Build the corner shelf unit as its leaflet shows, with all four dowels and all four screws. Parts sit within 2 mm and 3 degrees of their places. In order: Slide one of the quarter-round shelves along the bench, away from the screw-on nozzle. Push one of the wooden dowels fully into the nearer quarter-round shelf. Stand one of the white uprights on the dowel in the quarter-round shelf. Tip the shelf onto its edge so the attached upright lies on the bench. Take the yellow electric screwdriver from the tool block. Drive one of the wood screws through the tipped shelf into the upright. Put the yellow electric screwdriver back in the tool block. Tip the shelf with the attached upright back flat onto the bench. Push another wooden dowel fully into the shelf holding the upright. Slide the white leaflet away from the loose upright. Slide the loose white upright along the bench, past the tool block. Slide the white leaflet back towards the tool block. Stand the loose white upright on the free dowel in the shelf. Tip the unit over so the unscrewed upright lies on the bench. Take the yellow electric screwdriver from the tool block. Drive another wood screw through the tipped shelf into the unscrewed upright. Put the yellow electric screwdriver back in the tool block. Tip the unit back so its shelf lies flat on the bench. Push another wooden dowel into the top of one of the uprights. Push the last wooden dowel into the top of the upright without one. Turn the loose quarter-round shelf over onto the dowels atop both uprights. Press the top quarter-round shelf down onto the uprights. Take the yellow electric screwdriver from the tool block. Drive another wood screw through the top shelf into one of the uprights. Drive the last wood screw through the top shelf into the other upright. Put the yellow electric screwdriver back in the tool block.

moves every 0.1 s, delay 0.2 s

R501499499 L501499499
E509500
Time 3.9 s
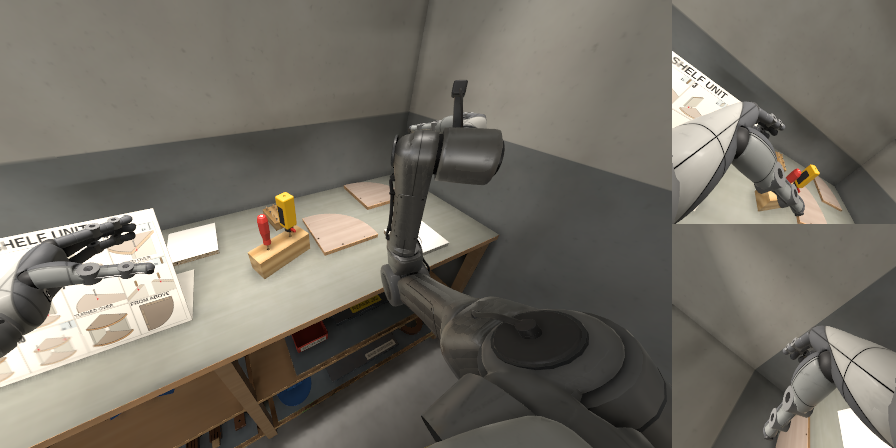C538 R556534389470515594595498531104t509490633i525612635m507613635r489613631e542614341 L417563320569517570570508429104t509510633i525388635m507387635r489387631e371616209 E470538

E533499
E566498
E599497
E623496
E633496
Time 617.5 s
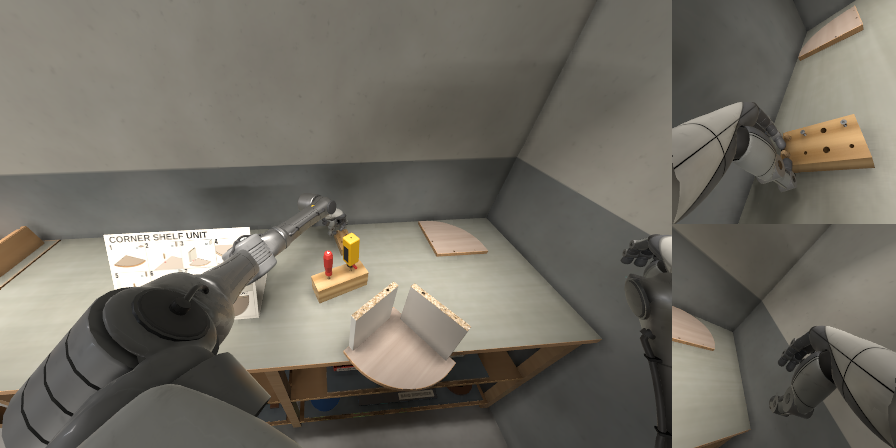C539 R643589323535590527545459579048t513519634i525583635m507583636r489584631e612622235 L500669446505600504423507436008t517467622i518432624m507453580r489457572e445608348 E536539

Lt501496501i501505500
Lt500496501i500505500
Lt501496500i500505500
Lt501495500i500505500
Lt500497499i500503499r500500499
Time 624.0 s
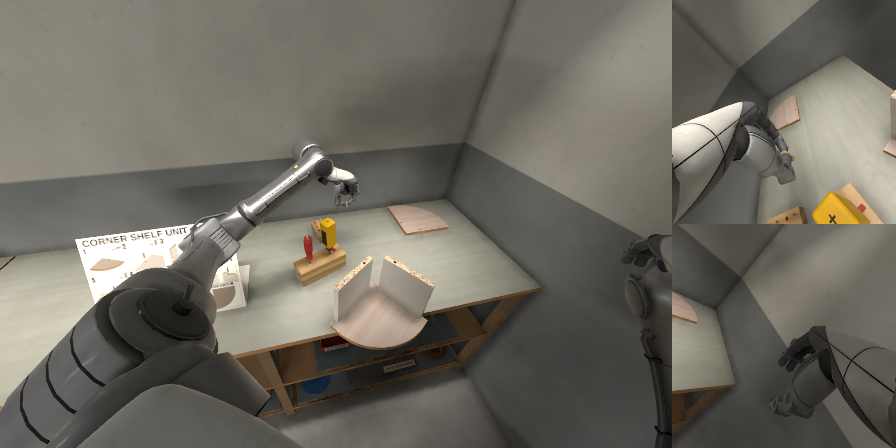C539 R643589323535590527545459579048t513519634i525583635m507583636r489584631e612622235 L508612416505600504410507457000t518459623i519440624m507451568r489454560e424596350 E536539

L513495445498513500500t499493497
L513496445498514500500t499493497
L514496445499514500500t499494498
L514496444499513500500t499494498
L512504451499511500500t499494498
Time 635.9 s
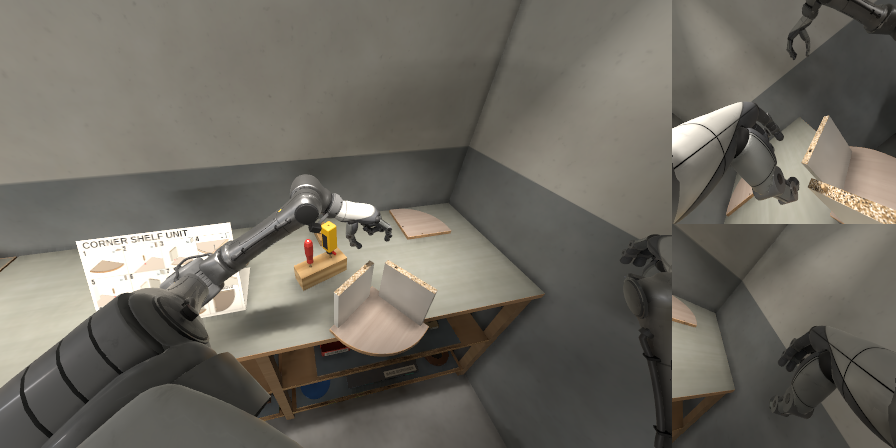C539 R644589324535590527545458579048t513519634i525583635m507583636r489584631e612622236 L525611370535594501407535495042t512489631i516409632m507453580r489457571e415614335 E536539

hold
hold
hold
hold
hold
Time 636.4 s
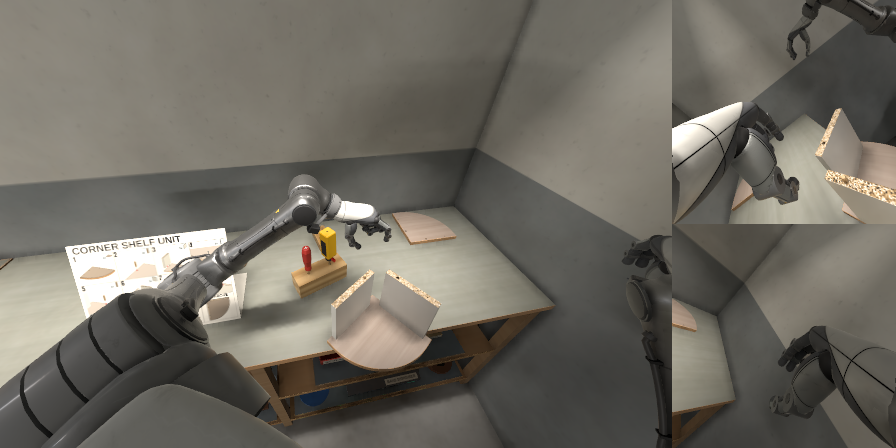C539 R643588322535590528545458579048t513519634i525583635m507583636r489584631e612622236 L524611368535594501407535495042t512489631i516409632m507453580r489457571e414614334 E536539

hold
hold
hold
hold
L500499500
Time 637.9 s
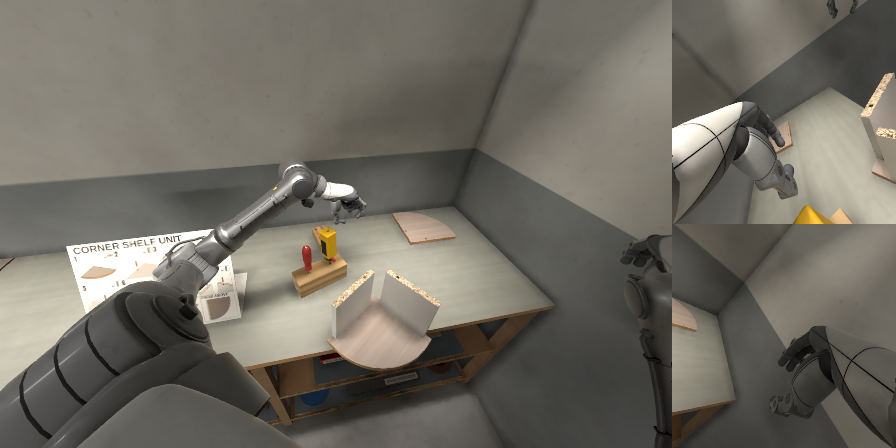C539 R643589323535590527545459579048t513519634i525583635m507583636r489584631e612622235 L508612401525597504409525467017t516474623i518429624m507453580r489457571e412604339 E536539

L477500547499488505500t501495500i500502500
L478500547499488505500t500497499i500503499
L478500547499487505500t501491497i501509496m500500498r500500498
L478500547499487505500t501498500i499500500m499500500r500500501
L478504547499488506500i499497501m500500501r500500501
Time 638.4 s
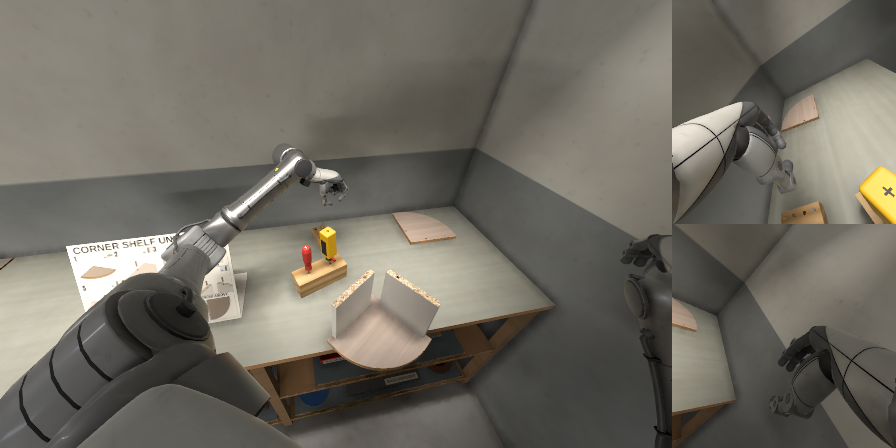C539 R643589323535590527545459579048t513519634i525583635m507583636r489584631e612622235 L497613424516599505416517449009t517468622i518433623m507453580r489457571e416598345 E536539

L478508545500488506500i499495502r500500501
L480519541500489505500
L484530535500490504500
L489541525501493503500
L493548514501496502500
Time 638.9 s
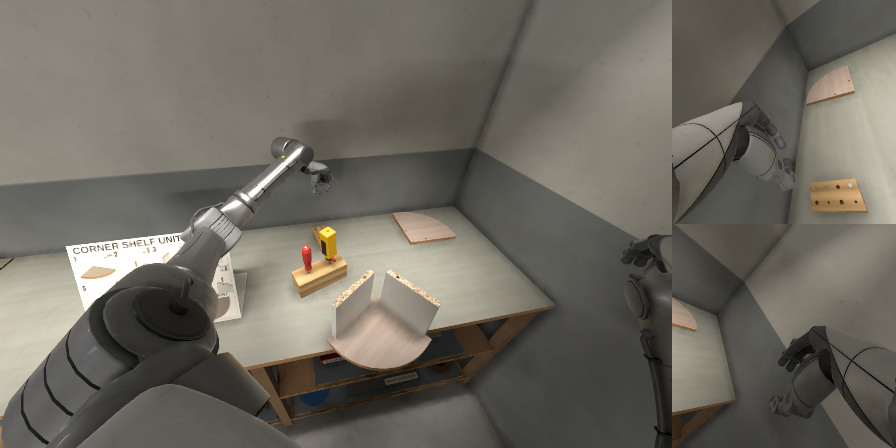C539 R643589323535590527545459579048t513519634i525583635m507583636r489584631e612622235 L485620449507600503427508432008t517466622i518432624m507453581r489457572e425591353 E536539

L497552505
L500553500501499501500
L501552498
L501548498
L501537497
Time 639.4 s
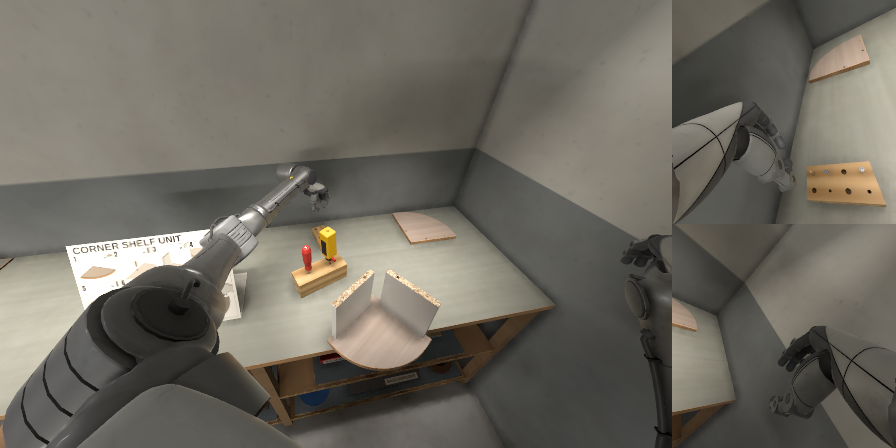C539 R643589323535590527545459579048t513519634i525583635m507583636r489584631e612622235 L482646455505600503431506428008t517466622i518432624m507453581r489457571e434597353 E536539

L501524497
L500511498
hold
hold
hold
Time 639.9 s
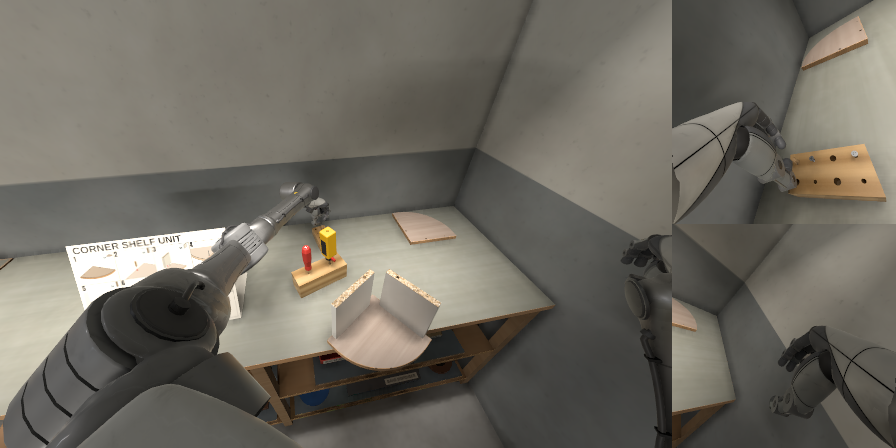C539 R643589323535590527545459579048t513519634i525583635m507583636r489584631e612622235 L482661455504600504431506428008t517466622i518432624m507453581r489457571e440601351 E536539

hold
hold
L501497498
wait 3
L500505498
L499511498501500500500
L500512498
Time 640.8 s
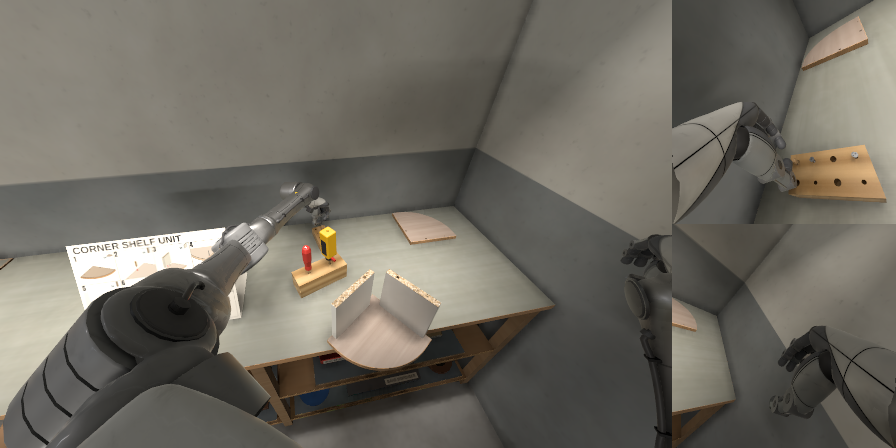C539 R643589323535590527545459579048t513519634i525583635m507583636r489584631e612622235 L482661455504600504431506428008t517466622i518432624m507453581r489457571e440601351 E536539

L500511498
L500508498
L500506498
L500503498
L500502498
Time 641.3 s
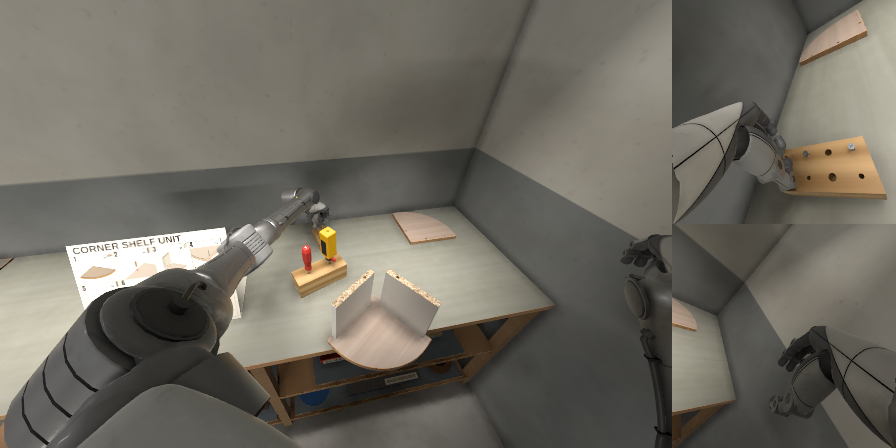C539 R643589323535590527545459579048t513519634i525583635m507583636r489584631e612622235 L482667455504600505431506428008t517466622i518432624m507453581r489457571e443602351 E536539

hold
hold
hold
L500498497t500497500i500503500
Lt501495500i501505500
hold
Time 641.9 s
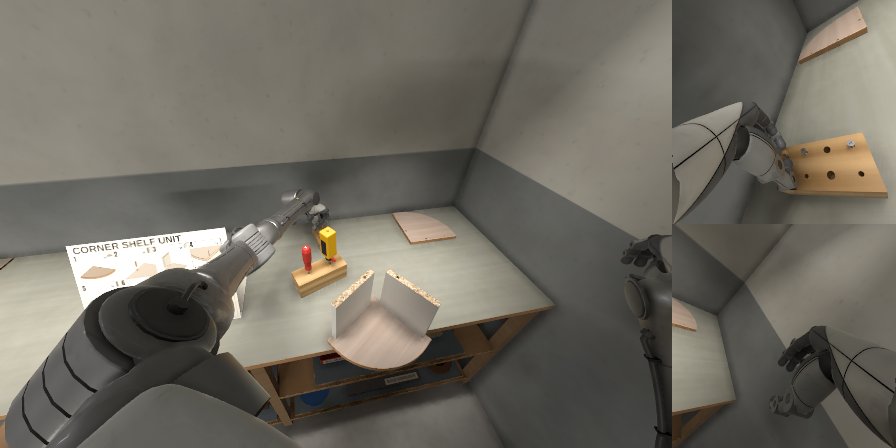C539 R643589323535590527545459579048t513519634i525583635m507583636r489584631e612622235 L482669455504600505431507428008t517466622i518432624m507453581r489457571e444602352 E536539

Lt501495500i501505500
Lt501495500i500505500
Lt501495500i500505500
Lt500499500i500501500
Lt500497499i501503498m500500498r500500499
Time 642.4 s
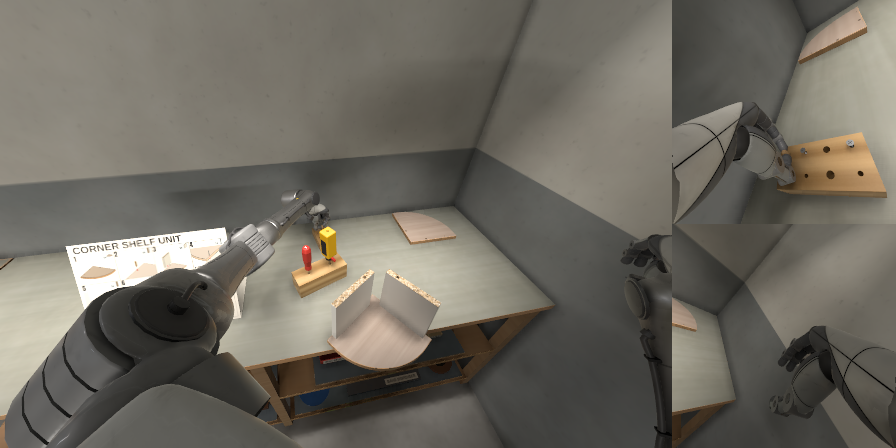C539 R643589323535590527545459579048t513519634i525583635m507583636r489584631e612622235 L482669455504600505431507428000t518460623i519439624m507453581r489457571e444603351 E536539

Lt500495497i501506496m500500496r500500497
hold
Lt501493498m500500497r500500497
Lt500494498i501506498m500500497r500500497
Lt500494498m500500497r500500497
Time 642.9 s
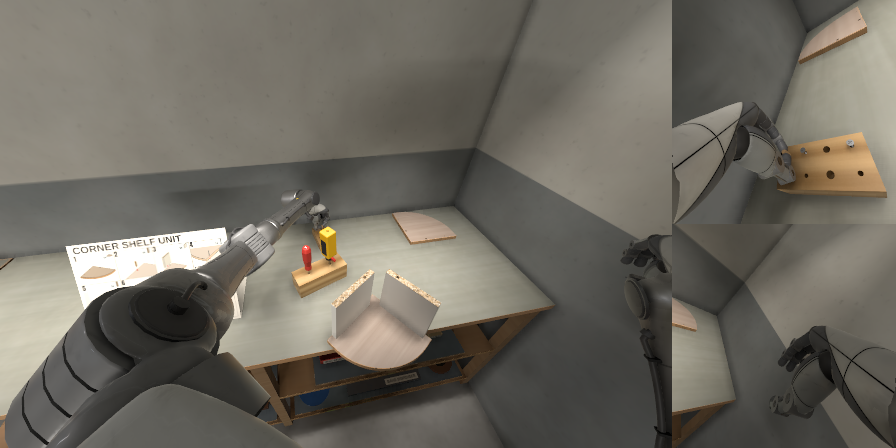C539 R643589323535590527545459579048t513519634i525583635m507583636r489584631e612622235 L482669455504600505431507428000t518459622i519440623m507453577r489457569e444602351 E536539

Lt500494498m500500497r500500497
Lt500494498m500500497r500499497
hold
Lt500494498m500500497r500499497
hold
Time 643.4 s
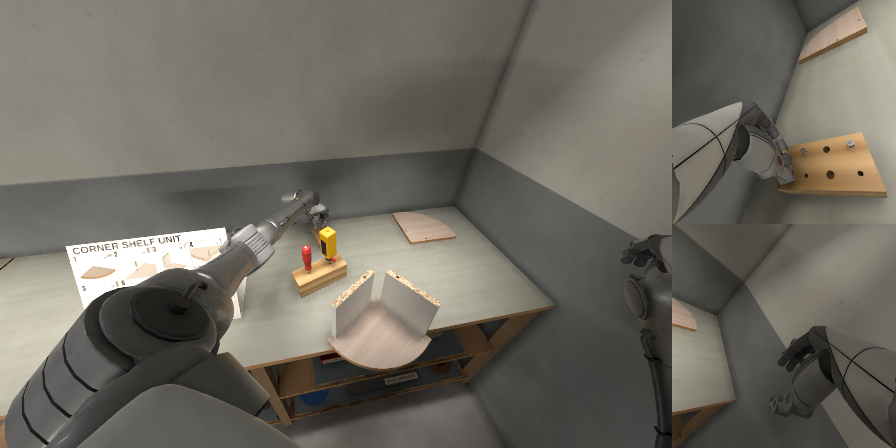C539 R643589323535590527545459579048t513519634i525583635m507583636r489584631e612622235 L482669455504600505431507428000t518459622i519440624m507453572r489456564e444602351 E536539

Lt500494498m500500497r500499498
L500496498
L500491498t500494498m500499498r500499499
L500485498
L501479497
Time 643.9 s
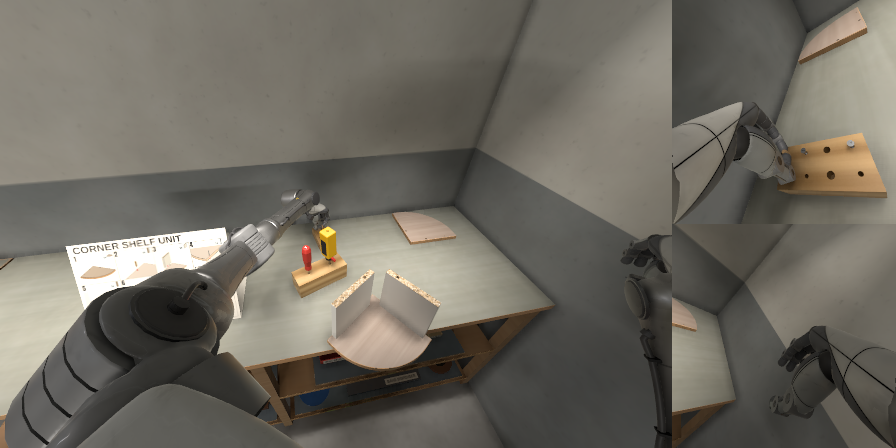C539 R643589323535590527545459579048t513519634i525583635m507583636r489584631e612622235 L482668455504600505431506428000t518459622i519440624m507453569r489455561e443602351 E536539

L500472497
L500462498
L501454498
L501449498
L500447498
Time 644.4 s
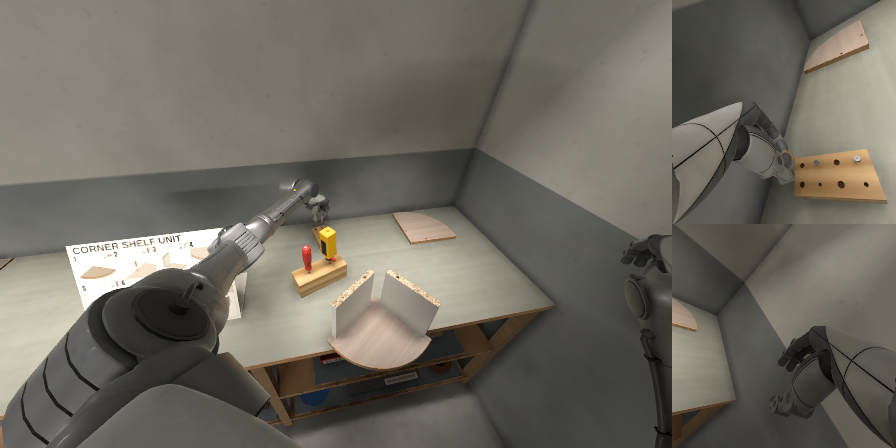C539 R643589323535590527545459579048t513519634i525583635m507583636r489584631e612622235 L482654455504600505431507428000t518459622i519440624m507452568r489454561e437601351 E536539

L500447498t500494498r500499499
L500447498t500494498
L501450498t500494498
L501454498t500494498
L500465498t500494498
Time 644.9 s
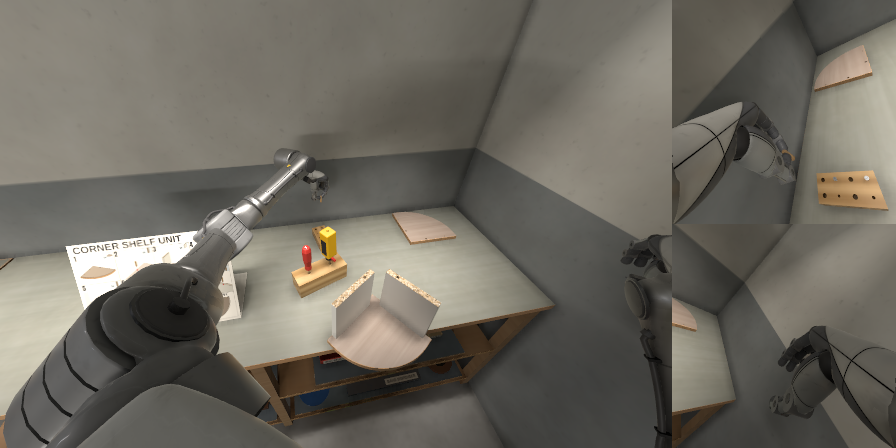C539 R643589323535590527545459579048t513519634i525583635m507583636r489584631e612622235 L482624455504600505431507428000t518459622i519440624m507452568r489453560e430591354 E536539

L501475499t500494498
L500488499t500494498
L500495498t499494498
L500499498t499494498
Lt499494498
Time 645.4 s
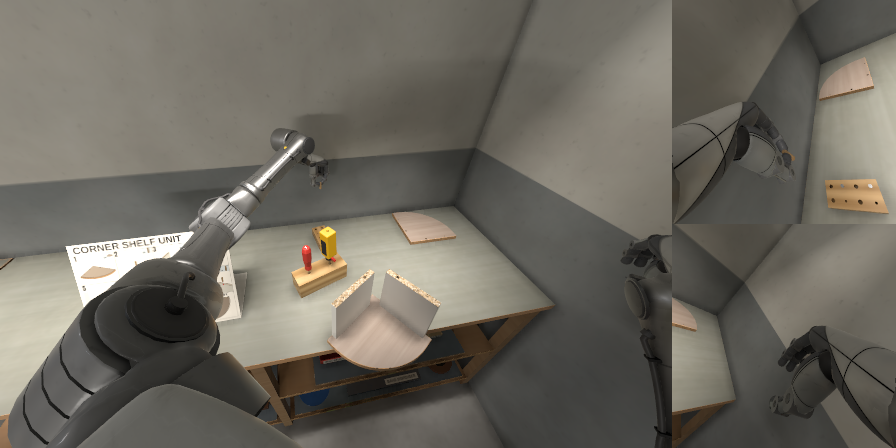C539 R643589323535590527545459579048t513519634i525583635m507583636r489584631e612622235 L482614455504600505431507428000t518459622i519440624m507452568r489453560e430586356 E536539

L501499496t499494498
L506498489500502500500t499494498
L511498480500504500500t499494498
L519497468500507500500t499494498
L524497458500509500500t499494498
L527497453500510500500t499494498
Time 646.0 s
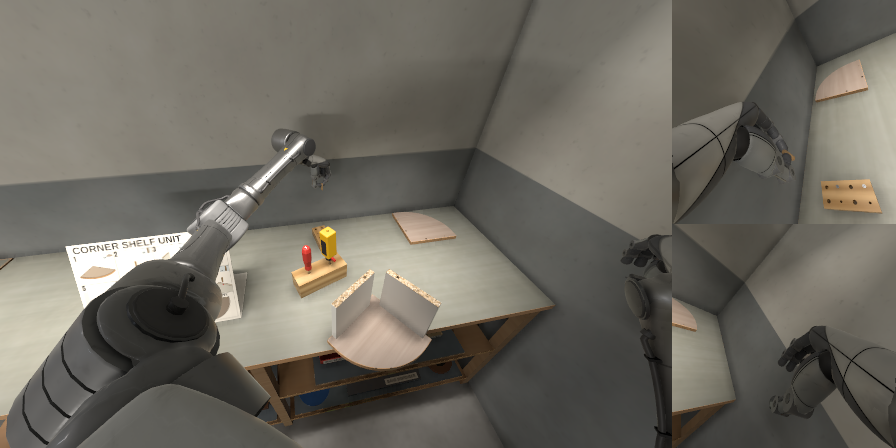C539 R643589323535590527545459579048t513519634i525583635m507583636r489584631e612622235 L485614451504600505429506430000t518459622i519440624m507452568r489453560e428588355 E536539

L529497451499511500500t499494498
L530497451499511500500t499494498
L530497451499511500500t499494498
L529497451499511500500t499494498
L529497451499511500500t499494498
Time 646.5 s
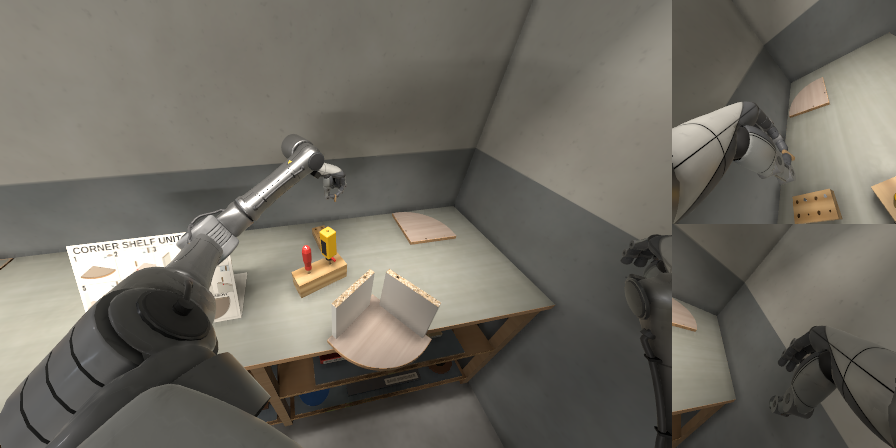C539 R643589323535590527545459579048t513519634i525583635m507583636r489584631e612622235 L500613425504600505416506445000t518459622i519440624m507452568r489453560e422596349 E536539

L530497450499512500500t499494498
L530497450499512499500t499494498
L530497451499511499500t499494498
L529497451498511500500t499494498
L530497451499511500500t499494498
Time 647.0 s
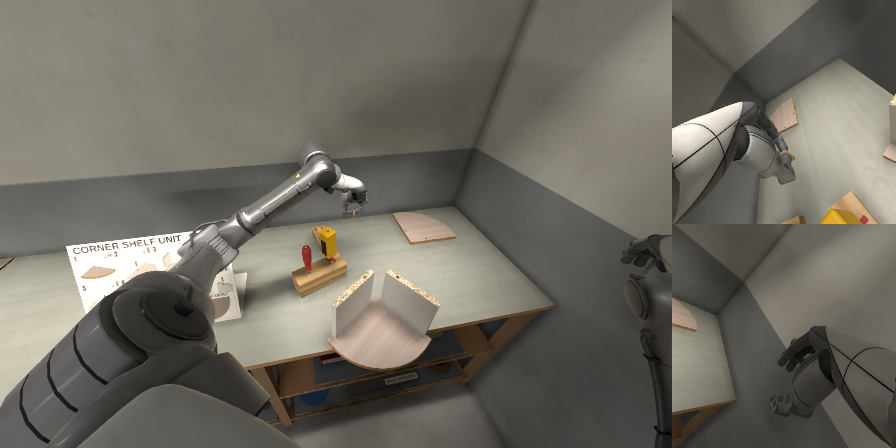C539 R643589323535590527545459579048t513519634i525583635m507583636r489584631e612622235 L514612402505600504408506462000t518459622i519440624m507452568r489453560e423600347 E536539

L530497451499511500500t499494498
L530497451499511500500t499494498
L529497451499511500500t499494498
L529497451499511500500t499494498
L527501454499511500500t499494498
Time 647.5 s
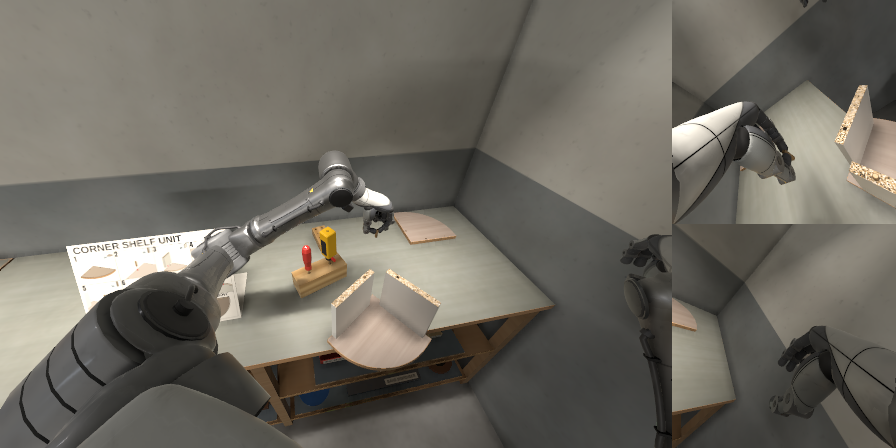C539 R643589323535590527545459579048t513519634i525583635m507583636r489584631e612622235 L530611377505600502402506480000t518459622i519440624m507452568r489453560e430603348 E536539

L521514464500509500500t499494498
L514526475500506499500t499494498
L507528486t499494498
L501522495t499494498
L499512499t499494498
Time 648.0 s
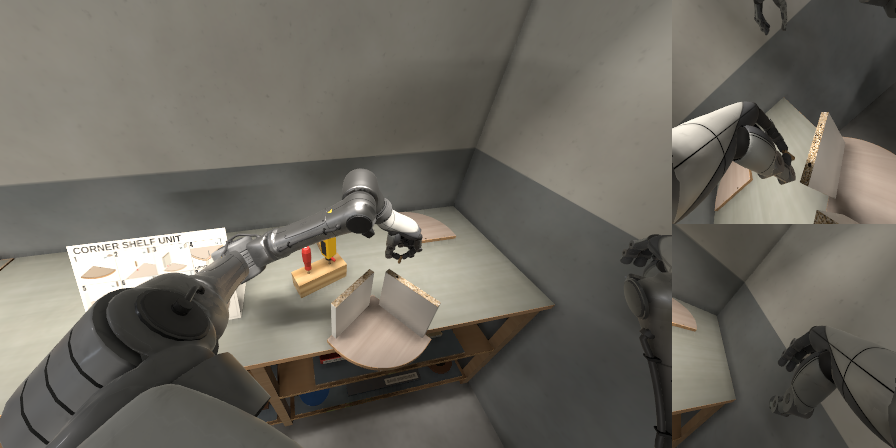C539 R643589323534590527545459579048t513519634i525583635m507583636r489584631e611622235 L543618356506600501400506498000t518459622i519440624m507452568r489453560e438610346 E536539

Lt499494498
Lt499494498
Lt499494498
Lt499494498
Lt499494498
L499499500t499494498
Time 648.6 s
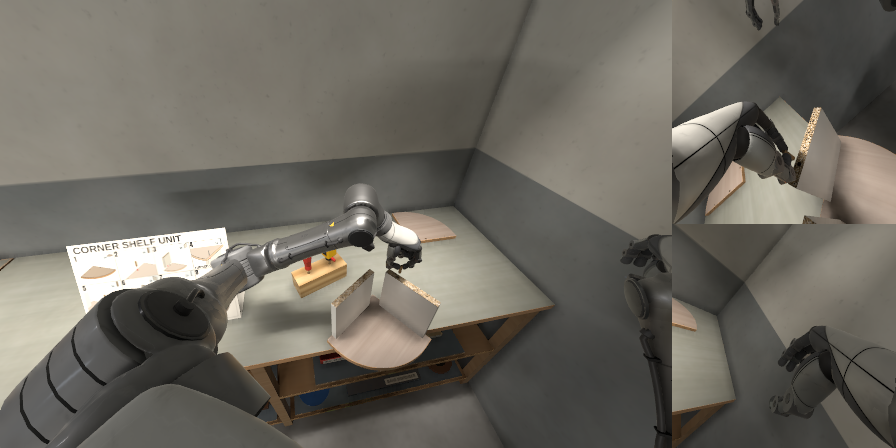C539 R643589323535590527545459579048t513519634i525583635m507583636r489584631e612622235 L543622356506600501400506497000t518459622i519440624m507452568r489453560e437612344 E536539

Lt499494498
Lt498494498
L499500499t498494498
Lt498494498
Lt498494498
L499501499t498494498
L499504498t498494498
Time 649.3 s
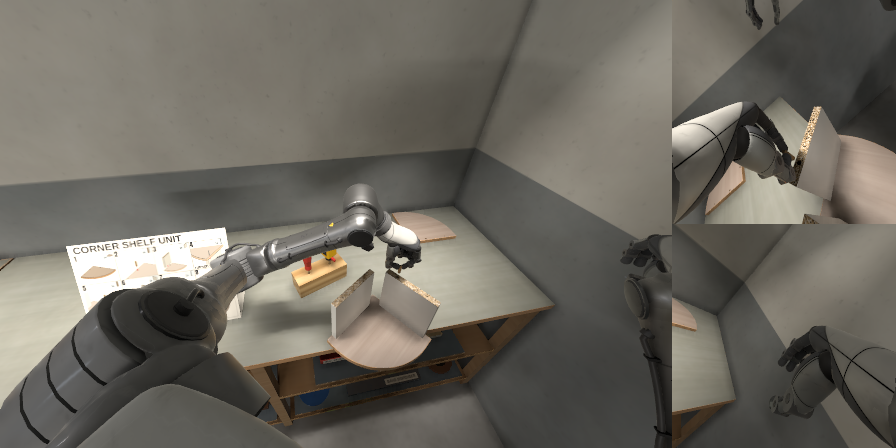C539 R643589323535590527545459579048t513519634i525583635m507583636r489584631e612622235 L543623356506600501400506497000t518459622i519440624m507452568r489453560e437612344 E536539

L499507498t498494498
L499508498t498494498
L499506498t498494498
Lt498494498e503503497
Lt498494498
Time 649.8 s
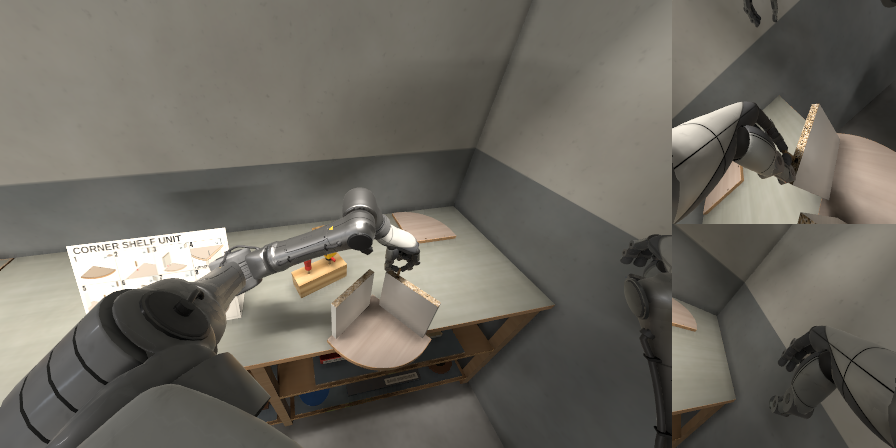C539 R643589323535590527545459579048t513519634i525583635m507583636r489584631e612622235 L542625356506600501400506497000t518459622i519440624m507452568r489453560e436613343 E536539

L499499499t498494498
Lt498494498
L499500499t498494498
L500502499t498494498
L500503499t498494498
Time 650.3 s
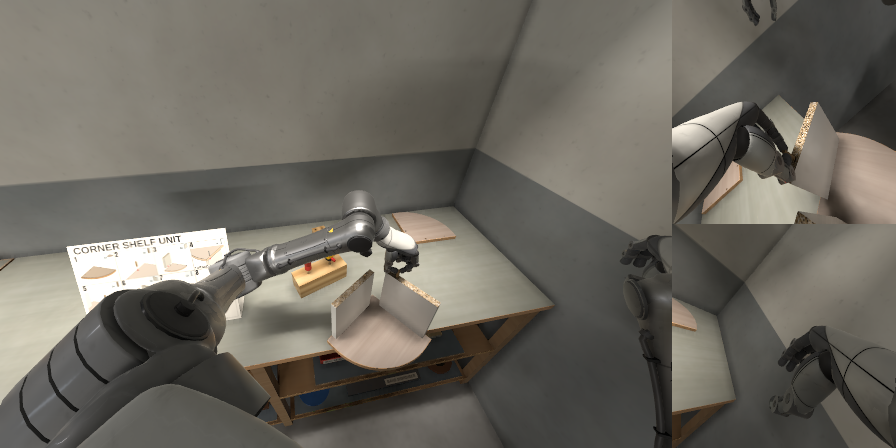C539 R643589323535590527545459579048t513519634i525583635m507583636r489584631e611622235 L542627356506600501400506497000t518459622i519440624m507452568r489453560e436615342 E536539

Lt498494498
Lt498494498
Lt498494498
Lt498494498
Lt499491497i502509496r500500501
L500500498t499490496i502510495
L500501498t499490496
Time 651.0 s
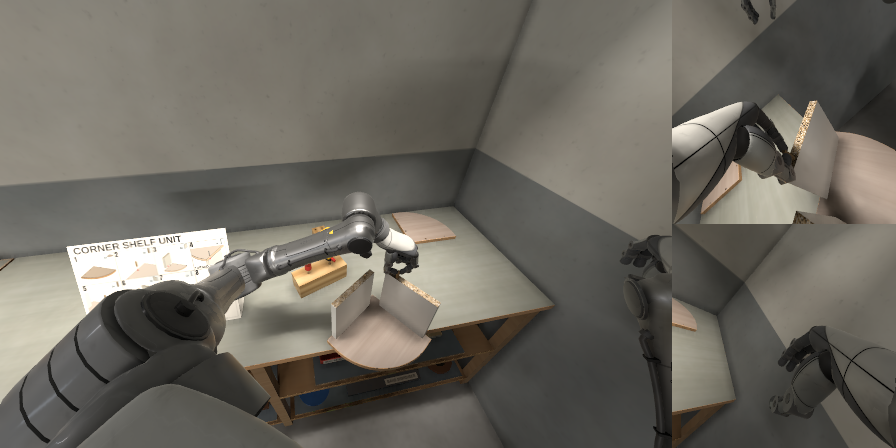C539 R643589323535590527545459579048t513519634i525583635m507583636r489584631e611622235 L542628356506600501400506497000t518459622i519440624m507452568r489453560e436615341 E536539

L500501499t499490496
Lt499490497
Lt499490497r500500499
L499500498t499490496
Lt499490496
Lt499491496
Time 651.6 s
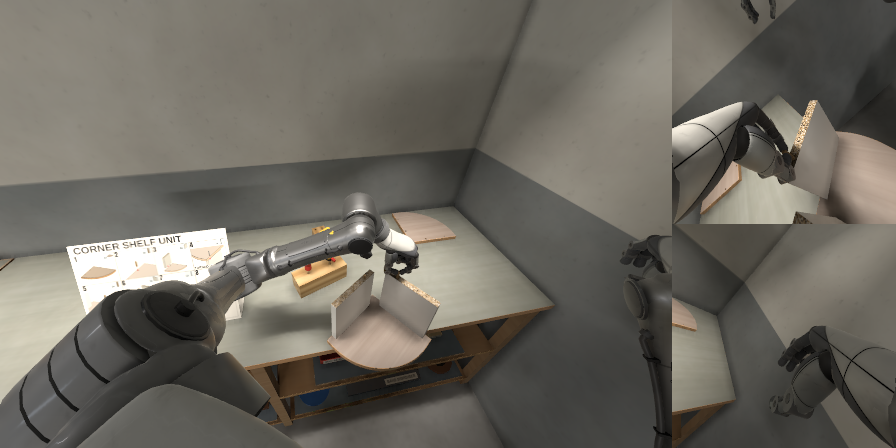C539 R643589323535590527545459579048t513519634i525583635m507583636r489584631e611622235 L542628356506600501400506497000t518459622i519440623m507452568r489453560e436615341 E536539

Lt499496499i501505498
Lt500500501i500500501
Lt500501500i500499500
hold
Lt500501499i500499499
Lt500502500i500499499
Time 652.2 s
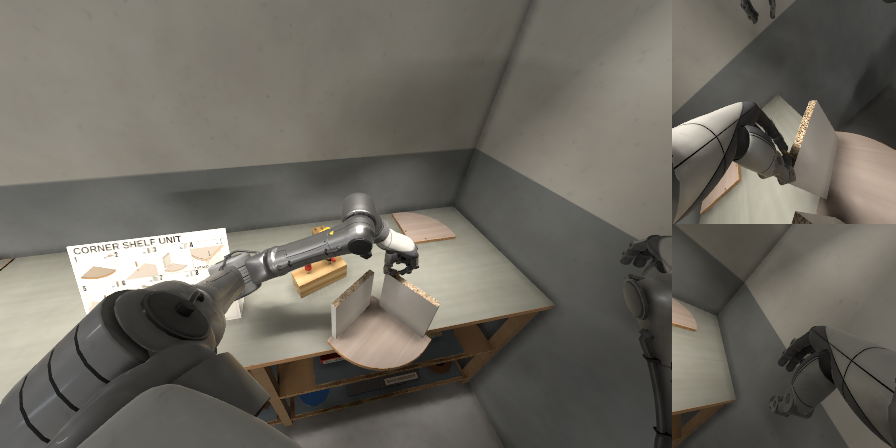C539 R643589323535590527545459579048t513519634i525583635m507583636r489584631e611622235 L542628356506600501400506497000t518460623i519438624m507452568r489453560e436615341 E536539

Lt499506500i499495499m500500501r500501501
Lt499505500i499495500m500501506r500502505
Lm500502508r500503508
Lm499502508r500502508
L500499499m499500506r500501506
Lm500500502r500500504
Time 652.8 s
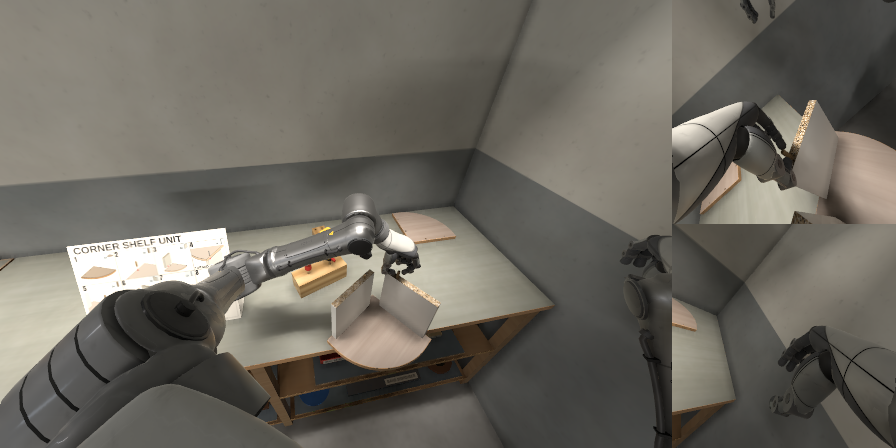C539 R643589323535590527545459579048t513519634i525583635m507583636r489584631e611622235 L542628356506600501400506497006t517465622i518433623m507453573r489456564e436615341 E536539

Li500501500m500500502
Lm500499502
Lm500499502
L500495499
L500488499m500500501
L499486499
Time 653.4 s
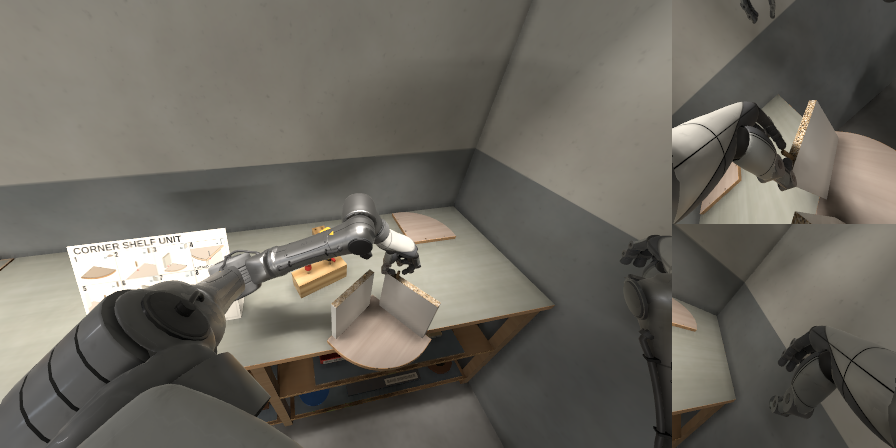C539 R643589323535590527545459579048t513519634i525583635m507583636r489584631e611622235 L542628356506600501400506497007t517466622i518433624m507453579r489456571e436615341 E536539

L499490499
L505495498
L512497497
L513500497
L507502498
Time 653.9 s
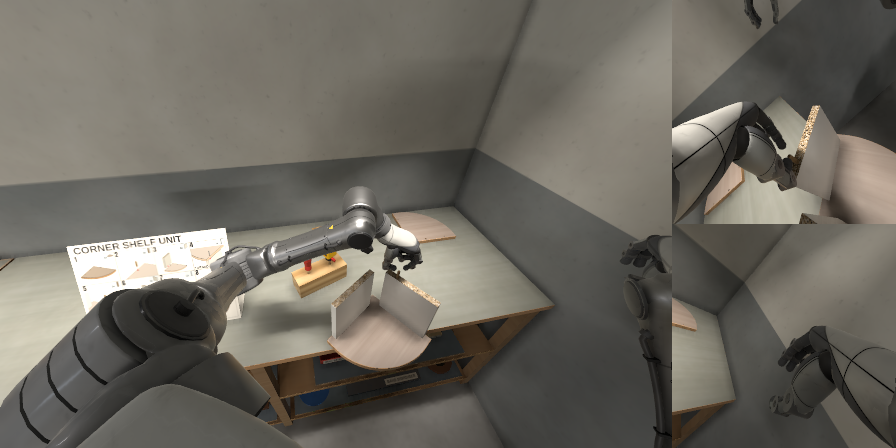C539 R643589323535590527545459579048t513519634i525583635m507583636r489584631e612622235 L544624356506600501400506497006t517466622i518433624m507453580r489456571e439613344 E536539

L501502499500500500500
hold
hold
hold
hold
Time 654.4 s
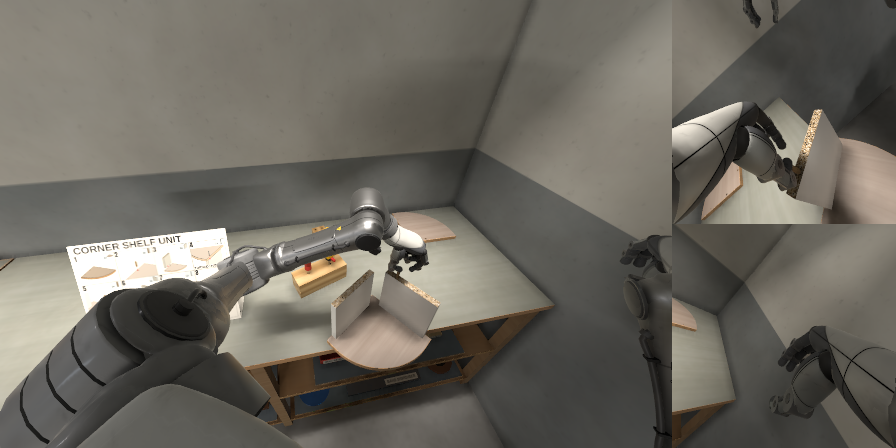C539 R643589323535590527545459579048t513519634i525583635m507583636r489584631e611622235 L547625355506600500400506497006t517466622i518433624m507453580r489456571e441614344 E536539

L500501499
L500504499
L499506499
L500508499t500500501
L500510499
L501511498
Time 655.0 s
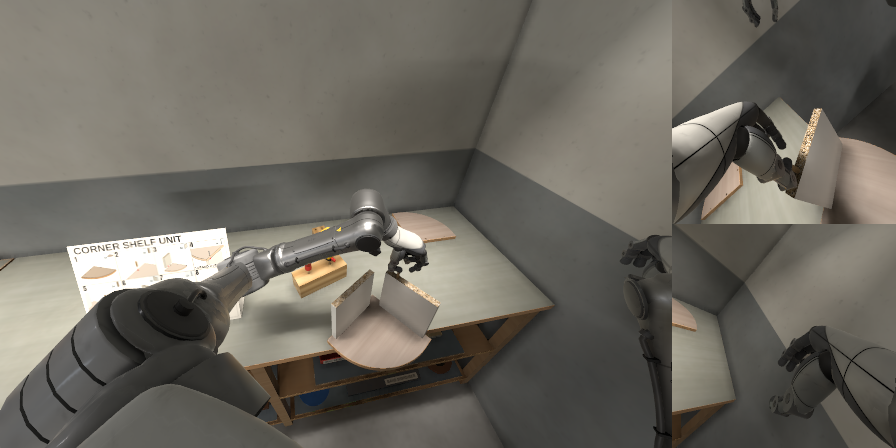C539 R643589323535590527545459579048t513519634i525583635m507583636r489584631e612622235 L547626356506600501400506498006t517465621i518433624m507453580r489456571e441614343 E536539

L501512498
L501514498t500500503
L501515498
L501516498
L501517498t499501504
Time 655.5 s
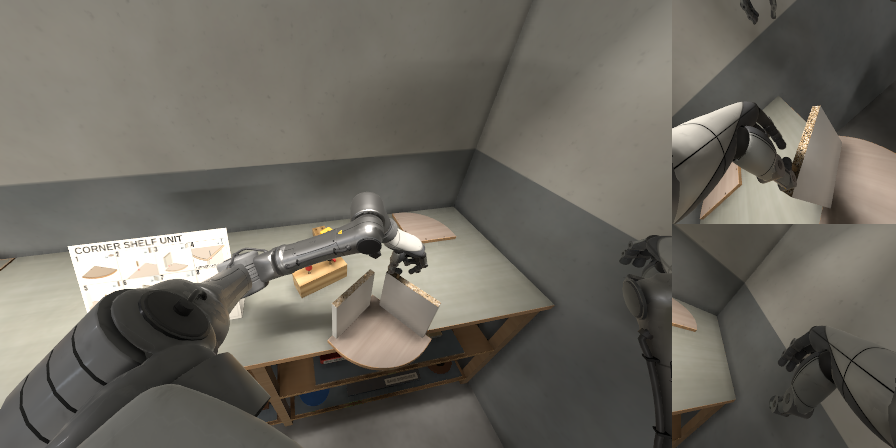C539 R643589324535590527545459579048t513519634i525583635m507583636r489584631e612622236 L547628356506600501400506497006t517465620i518433624m507453580r489456571e441615343 E536539

L502517498t499501505
L502517498
L502518498
Lt499502506
L502518498
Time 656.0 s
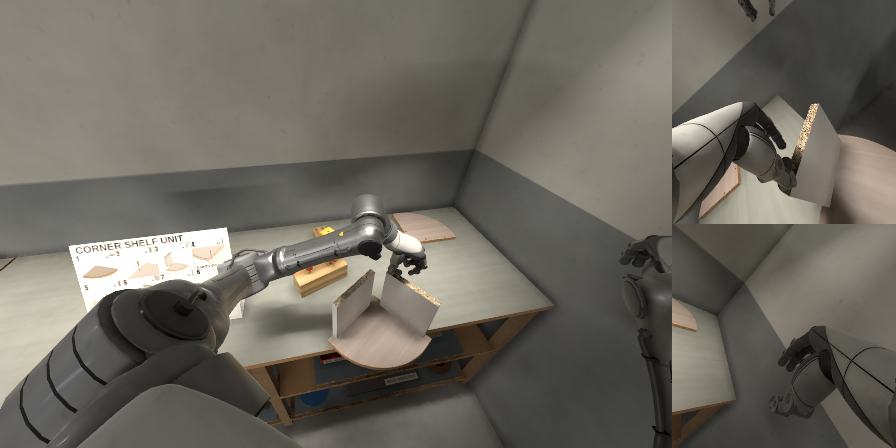C539 R643589324535590527545458579048t513519634i525583635m507583636r489584631e612622236 L547629356505600501400505497006t517465620i518433624m507453580r489456571e442616343 E536539

L502519498
hold
hold
Lt499501506
Lt499503506i500498500
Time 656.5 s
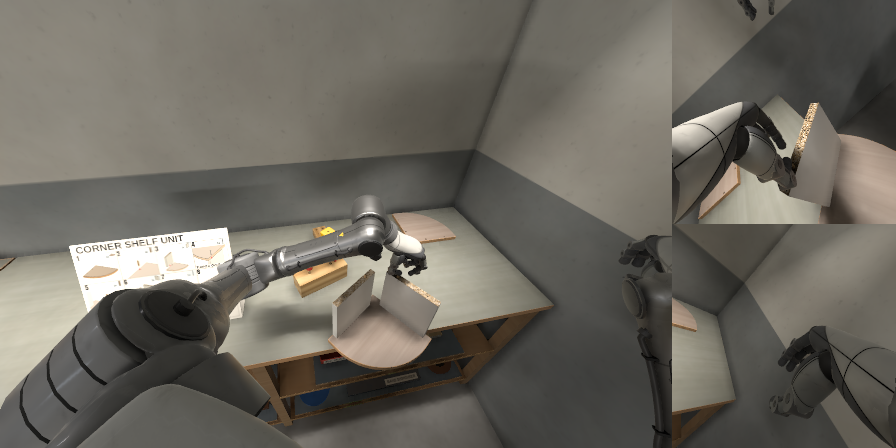C539 R644589324535590527545458579048t513519634i525583635m507583636r489584631e612622236 L548630357505600501400505497006t517465620i518433624m507453580r489456571e442616343 E536539

L501513498t498508506i499495500
L501504498t498513505i499492500
L501492499499500497500t497518505i499490500
L499479499500500493500t496523503i499489500
L495469498500500488500t496525503i499489503
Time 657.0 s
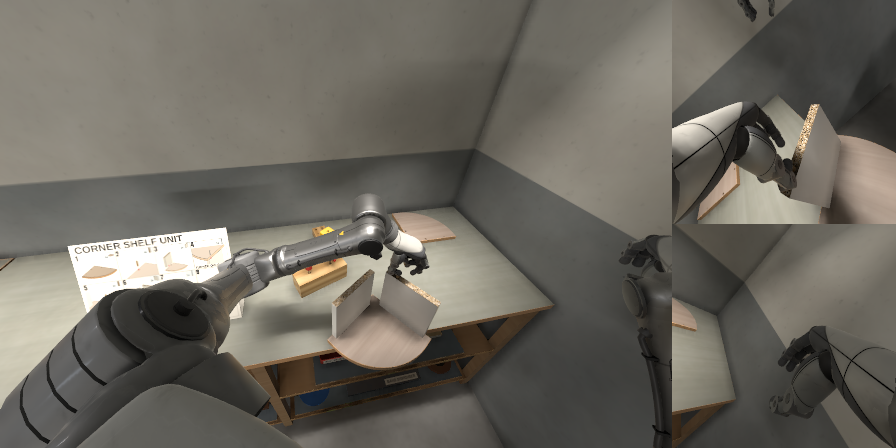C539 R643589324534590527545459579048t513519634i525583635m507583636r489584631e612622236 L547629356505600500400505498012t516468623i517427624m507453580r489456571e441615343 E536539

L494466497500500484500t498511503i499489506
L495470498500500483500t499503504i499491507
L497476499499500485500t500497503i500495505
L499485500499500490500t500496501
L500494500500500495500t500498501
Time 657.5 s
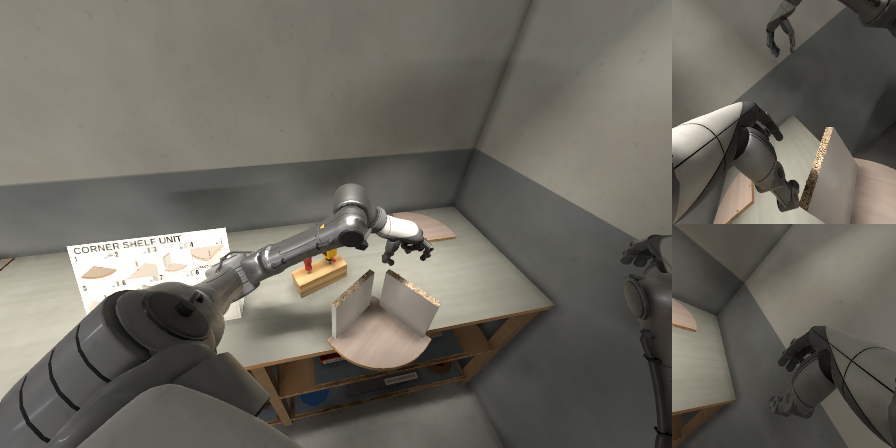C539 R643589323535590527545459579048t513519634i525583635m507583636r489584631e612622235 L547614355528596501404528497044t512492629i516410631m507453580r489456571e435616341 E536539

hold
hold
hold
L500499499
hold
L501500499
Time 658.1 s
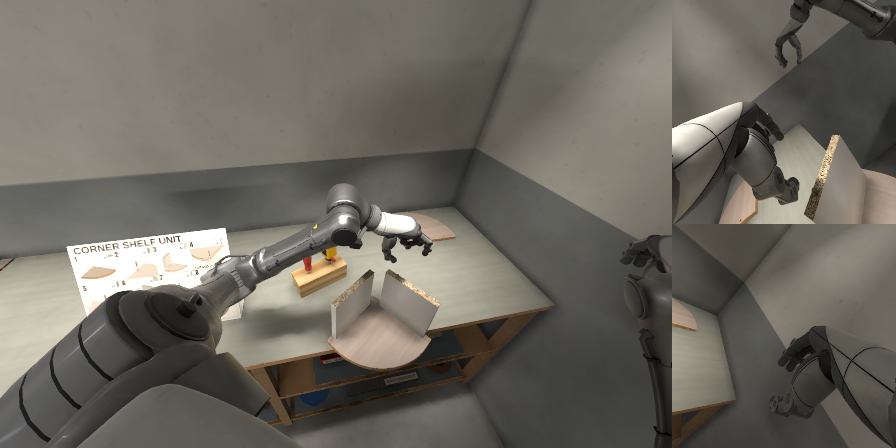C539 R643589323535590527545459579048t513519634i525583635m507583636r489584631e612622235 L547611355535594500406535497042t512489631i516409632m507453580r489456571e433617338 E536539

L501500498
hold
hold
L499499500500499500500
L499497506501496501500
L498495514502492503500e508500503
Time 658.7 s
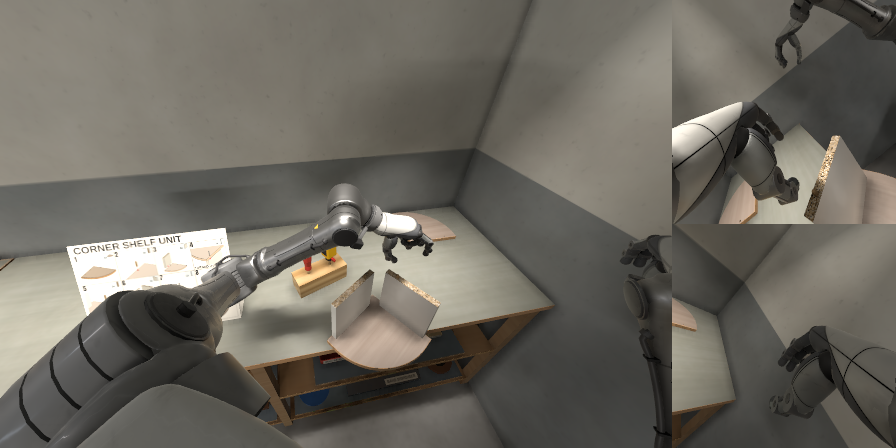C539 R643589323535590527545459579048t513519634i525583635m507583636r489584631e611622235 L547611355535594500406535497042t512489631i516409632m507453580r489456571e433617338 E536539

L498493521502487504500
L498492525503484504500
L497490526504483504500
L497489526504483503500
L497487526504483502500
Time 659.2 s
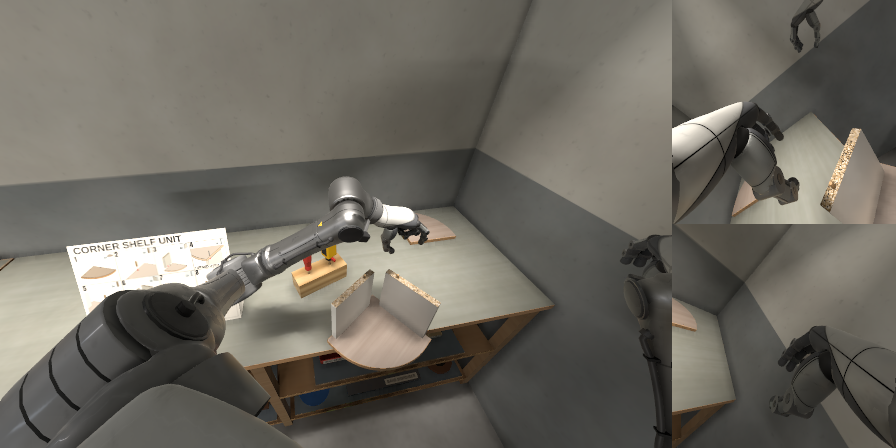C539 R643589323535590527545459579048t513519634i525583635m507583636r489584631e612622235 L546609364529595508406530482042t512489631i516409632m507453580r489456571e436617340 E536539

L496486525505483502500
L496485524505483501500
L496483524505483500500
L495482524505483499500
L494480522506483498500
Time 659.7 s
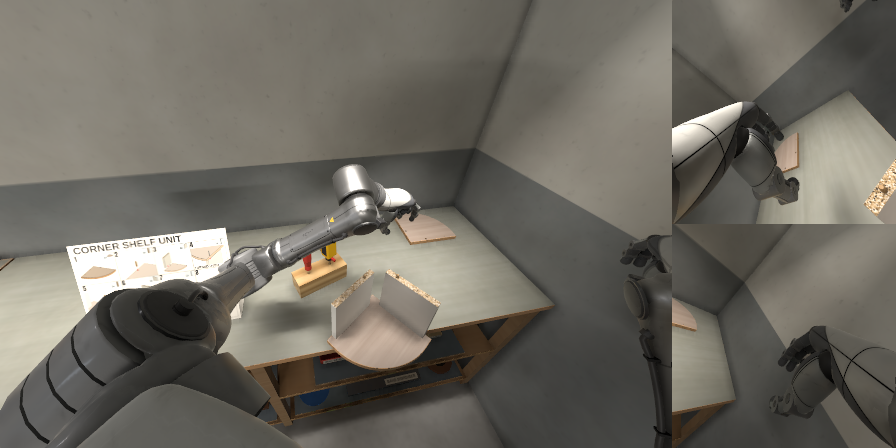C539 R643589323535590527545459579048t513519634i525583635m507583636r489584631e612622235 L544603379521595522415529456042t512489631i516409632m507453580r489456571e443614344 E536539

L494480521506483497500
L495479520506484497500
L496482516506487497500
L496486512505490498500
L497492506503494499500
